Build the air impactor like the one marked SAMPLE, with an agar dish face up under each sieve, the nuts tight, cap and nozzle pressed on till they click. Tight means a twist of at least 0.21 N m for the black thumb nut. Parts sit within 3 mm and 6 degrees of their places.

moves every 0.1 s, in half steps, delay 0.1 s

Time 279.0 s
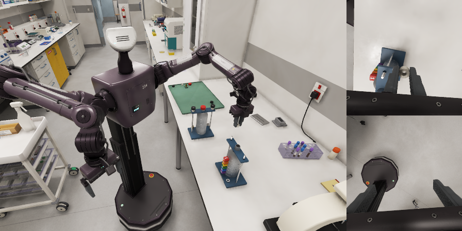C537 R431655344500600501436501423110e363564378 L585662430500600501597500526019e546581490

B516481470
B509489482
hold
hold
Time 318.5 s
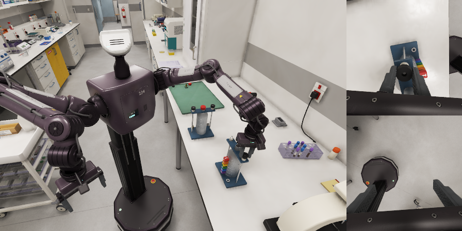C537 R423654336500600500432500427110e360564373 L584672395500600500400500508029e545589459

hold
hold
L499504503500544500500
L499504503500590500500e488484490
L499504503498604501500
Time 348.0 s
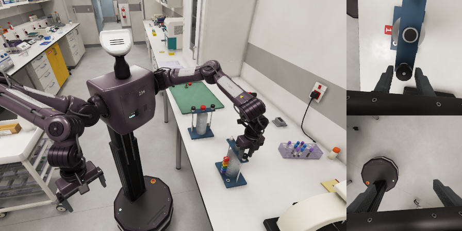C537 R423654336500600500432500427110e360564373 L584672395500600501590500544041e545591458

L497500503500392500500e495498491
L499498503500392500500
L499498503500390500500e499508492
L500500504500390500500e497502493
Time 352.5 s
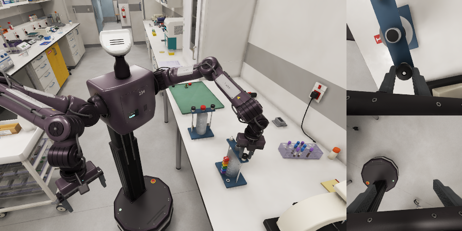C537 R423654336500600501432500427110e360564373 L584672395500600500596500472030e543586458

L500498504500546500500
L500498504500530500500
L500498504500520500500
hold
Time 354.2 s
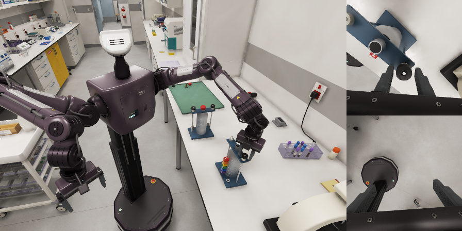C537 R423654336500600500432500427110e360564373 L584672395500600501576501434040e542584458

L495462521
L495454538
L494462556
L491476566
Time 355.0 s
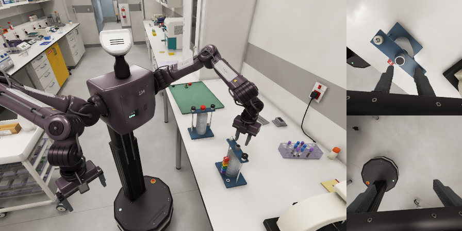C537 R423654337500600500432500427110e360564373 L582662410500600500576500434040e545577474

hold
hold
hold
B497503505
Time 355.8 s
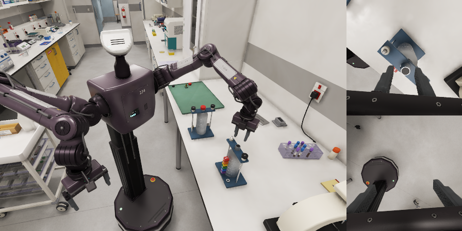C537 R431655341500600501436501423110e367564377 L585662424500600501579501439040e544577492

L500498511 B472535554
B468539561
B464542567
B462545572
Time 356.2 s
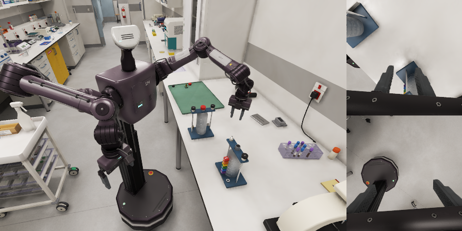C537 R452654365500600500450500413110e383564389 L590662473499600501588501453040e537577534

B460547576
B459548578
B458548578
B459547577
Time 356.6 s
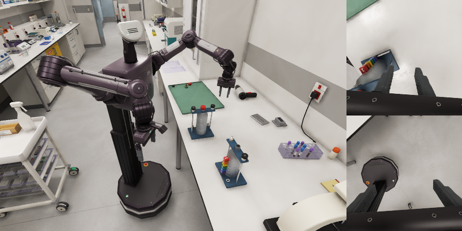C537 R472654395500600500469500405110e398564402 L584662529499600500596501472040e523577572

B461546574
B463544570
B466541565
B470536558
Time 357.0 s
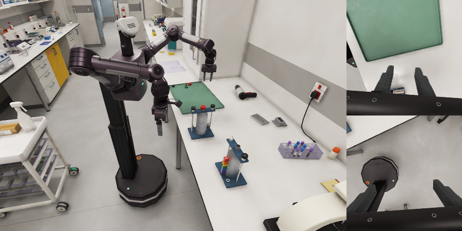C537 R485654434499600500491500400110e412564423 L564662590499600500600501495040e495577617

B474531550
B479526541
B485520532
B490514521
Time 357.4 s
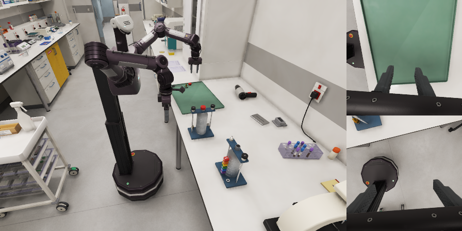C537 R489654464500600500508500400110e420564442 L541662631499600500599501512040e467577647

L500500496500500500500 B495507511
hold
hold
hold
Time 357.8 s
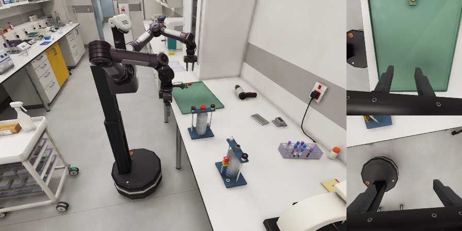C537 R490654469500600500511500401110e421564444 L537662637499600499599501515040e464578650

hold
hold
hold
hold
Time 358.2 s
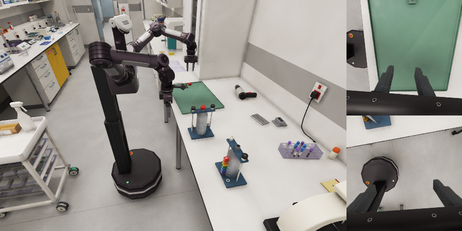C537 R490654468500600500511500401110e420564444 L537662637499600500599501515040e463577650

hold
hold
L496500501
L492504507500498500500
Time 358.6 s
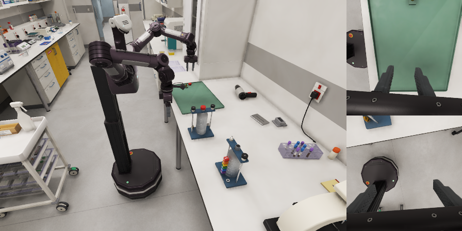C537 R490654468499600500511500401110e420564444 L537662637499600500599501515040e463578650

L487512516500494500500
L477526528500484500500
L469536537500470500500
L470538539500454500500
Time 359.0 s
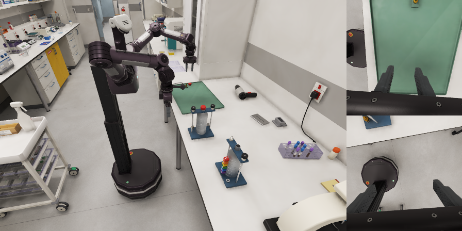C537 R490654468500600500511500401110e420564444 L533666641499600500597501524040e461580656

L470536539500442500500
L470536539500436500500
L473534536500436500506
L472534534500438500500
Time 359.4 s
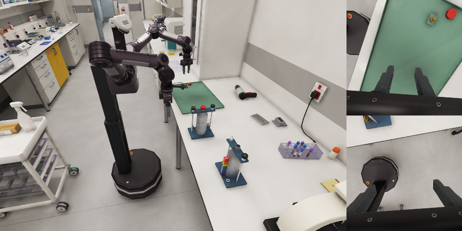C537 R490654468500600500511500401110e420564444 L528674648499600499581501559040e457585663

L470534535502438499500
L470534535502436499500
L473534536500436500500
L473534536500438500500e484522519
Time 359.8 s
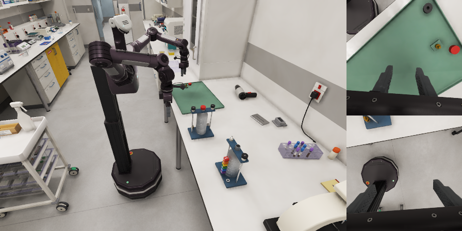C537 R490654468500600500511500401110e420564444 L522682657500600500539500592046e451593671

L472534534500438500500e481518518
L470534535500436500500
L470534535500436500500
L473534536500438500500
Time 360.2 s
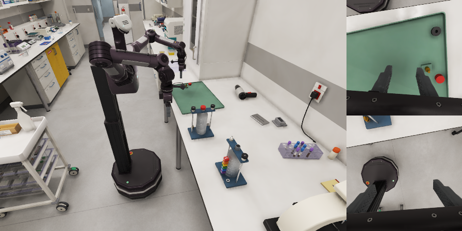C537 R490654468500600500511500401110e420564444 L516690665499600499491501600046e446598676

L473534536500438500500
L472534534502438499500
L472534534502436499500
L472534534500436500500
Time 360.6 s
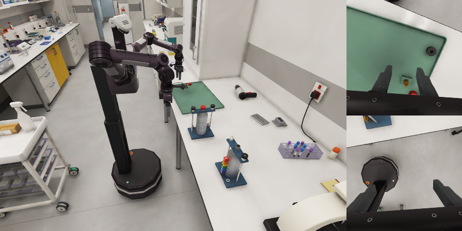C537 R490654468500600500511500401110e421564444 L511697672500600500451500587046e442602679

L472534534500438500500
L470534535500438500500e486516508
L471534537500440500500e484520508
L471536537500450500500e484526508
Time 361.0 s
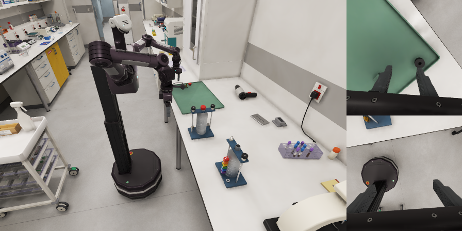C537 R490654468500600500511500401110e421563444 L505706681500600499413500549046e436608682

L471536537500462500500
L477528530502478499500
L483518517502490499500
hold
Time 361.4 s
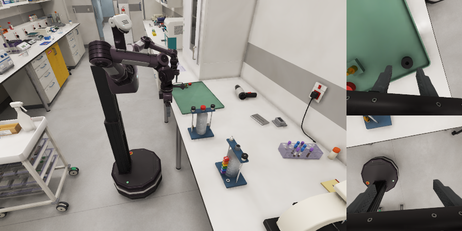C537 R490654469500600500511500401110e421563444 L500714688500600500404500526046e433612683

L496500500
hold
hold
hold
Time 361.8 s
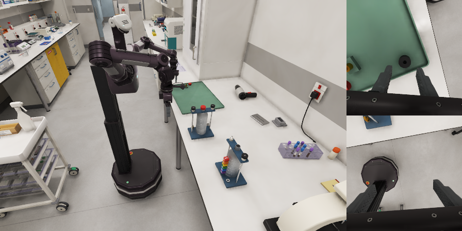C537 R490654468500600500511500401110e421563444 L499714689500600500403500526046e432612683

hold
hold
L499498498
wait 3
L497504499
L497514499
L497528497
L497540497
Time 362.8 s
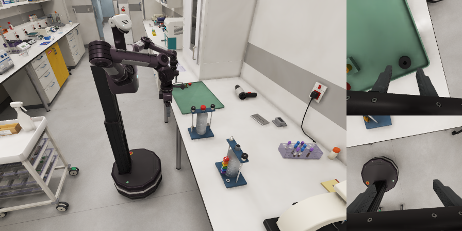C537 R490654468500600500511500401110e421563444 L499716689500600500403500526046e433612683

L496544500
L497538499500500500500
L497528499
L497516499500500500477e507518497
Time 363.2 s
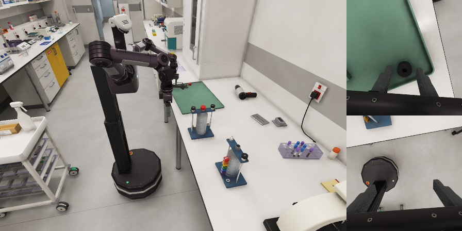C537 R490654468500600500511500401110e421563444 L499726688500600500403500526046e437616682

L497506499e504514499
Le504504499
hold
hold
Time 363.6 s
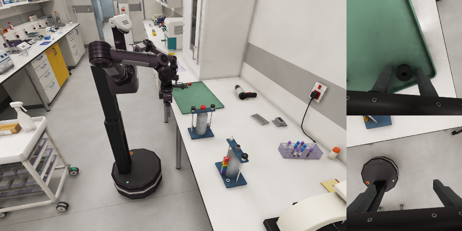C537 R490654468500600500511500401110e421564444 L499728689499600500403500526042e437617682

hold
hold
hold
L499496498500500500493
L499488498
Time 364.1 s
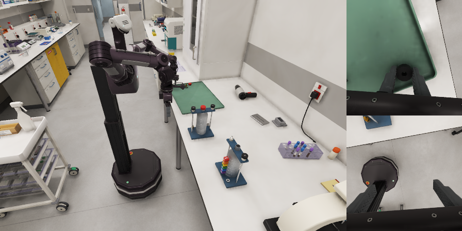C537 R490654468500600500511500401110e421564444 L499728689499600500403499526029e437617682

L497474499
L497454497
L498436494500494500500
L502420482500476500500
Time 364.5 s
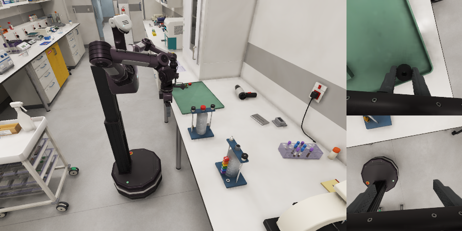C537 R490654468500600500511500401110e421564444 L499718688500600500403500524029e433615683

L505410468500458500500
L509410456501444502500
L509414450501438502500
L510416447501436502500e509472496
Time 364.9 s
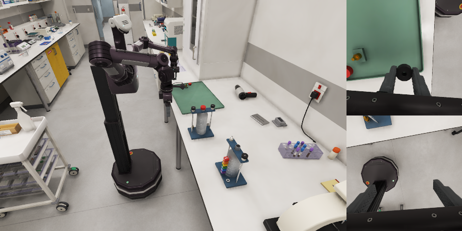C537 R490654468500600500511500401110e421564444 L501699680500600500401500485029e430611684

L509418445498436501500e516458492
L511416444498436501500e519450488
L510416447501436502500e523440483
L508416448501436502500e522432479
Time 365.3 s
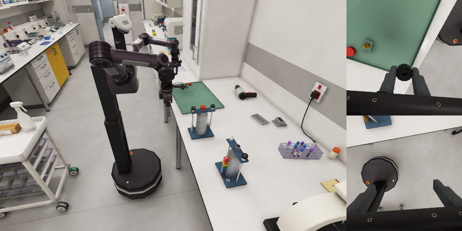C537 R490654468500600500511500401110e421564444 L504681668500600500420500440029e433600682

L506420448500440500500e519432476
L507428452500450500500e516436475
L507438461498464501500e516446475
L504456471498480501500e514462480
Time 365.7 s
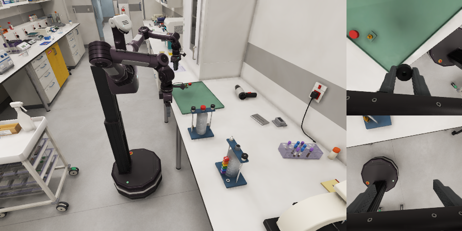C537 R490654468500600500511500401110e421564444 L506665658500600500448500415029e435587677

L502472482e510476486
L500486494500498500500
L497496499
hold
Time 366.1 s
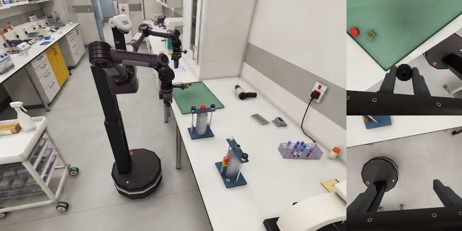C537 R490654468500600500511500401110e421564444 L506662656500600500451500413029e436584675

hold
hold
B503496495
B507490485
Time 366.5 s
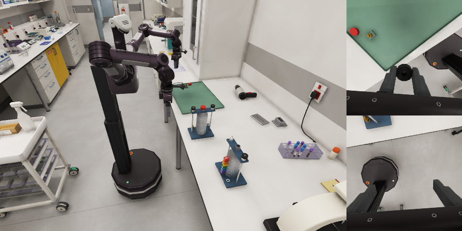C537 R490654468500600500511500401110e421564444 L506662655500600500451499413029e436584675

B512483474
B517476464
B522468454
B525462446
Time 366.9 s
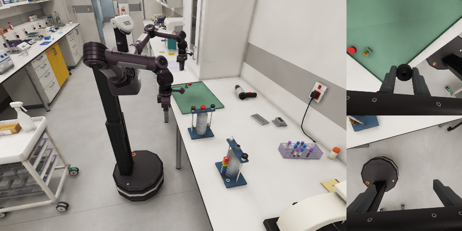C537 R488654450500600500500500400110e417564432 L525662634500600499441499419029e458584660

B527458439
B530454432
B532450427
B533448425
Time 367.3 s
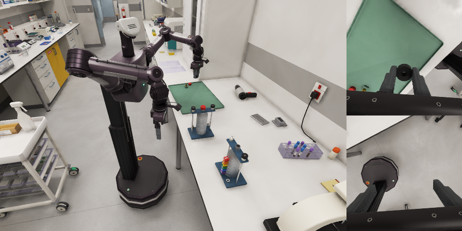C537 R480654414500600500479500402110e406564412 L553662587499600500426499433029e492584627

B534446423
B534446422
B533447423
B532449426
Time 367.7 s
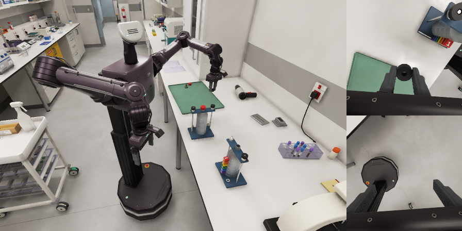C537 R461654376499600500457500410110e389564392 L573662527499600500412499452029e523584581

B531451430
B529456436
B526461442
B522467450
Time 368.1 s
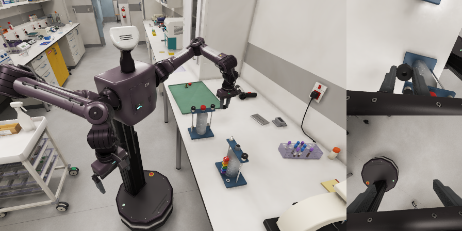C537 R438654348500600501440500420110e370564379 L578661473500600500404500471029e541584537

B518473460
B515479470
B510486480
B504494490
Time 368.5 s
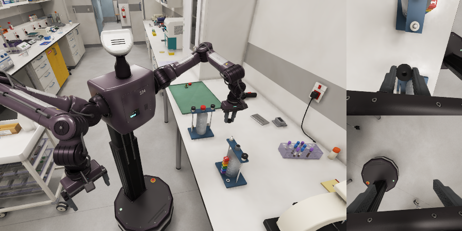C537 R425654336500600501432501426110e361564373 L576661447500600501402500480029e545584514

hold
hold
hold
hold
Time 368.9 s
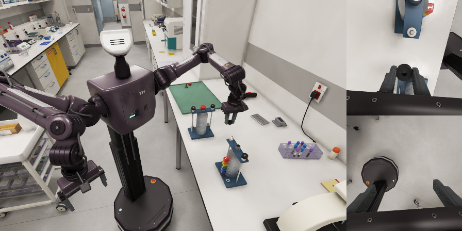C537 R424654337500600500432500427110e360564373 L577662447499600500402499480029e546584513

hold
hold
hold
hold
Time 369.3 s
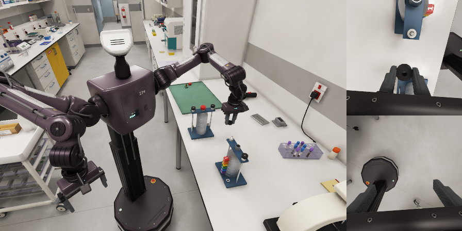C537 R424654336500600501432500427110e361564373 L577662446499600500402500481029e546584513

hold
L498498494
L499500481
L499500464500502500500
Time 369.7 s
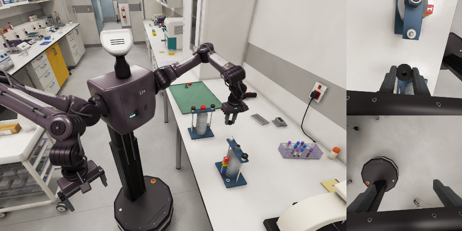C537 R424654337500600500432500427110e361564373 L577662445499600500402499480029e546584512

L499500447
L500504438500502500500
L499508442
L500510460
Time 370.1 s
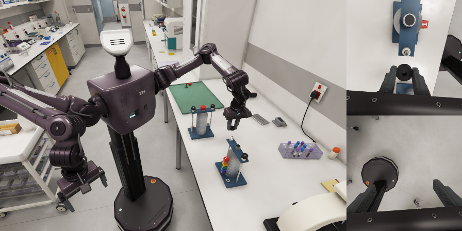C537 R424654336500600500432500427110e361564373 L577663432499600501402499482029e548581499

L498512479
L498514494
L498512501
L499508503
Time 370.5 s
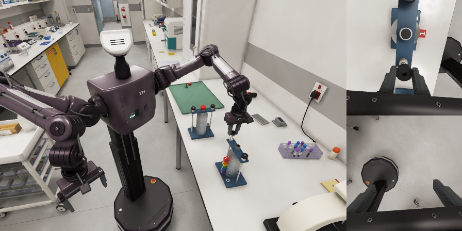C537 R424654336500600500432500427110e360564373 L577666429499600500402499482029e549582496

L499502503
hold
hold
L499504503
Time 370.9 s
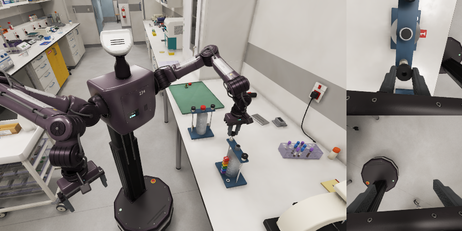C537 R424654336500600500432500427110e360564373 L577666429499600500402499482029e549583496

L500510504
L500512504
L499512503
L498512501
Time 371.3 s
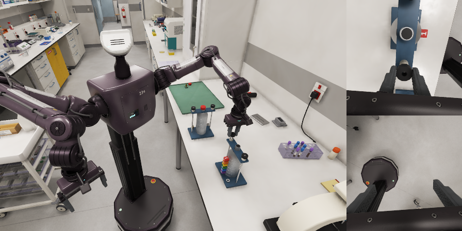C537 R424654336500600500432500427110e360564373 L577669429499600500402499482029e549584496

L499512503
L499510503
L497510503
Le499496492
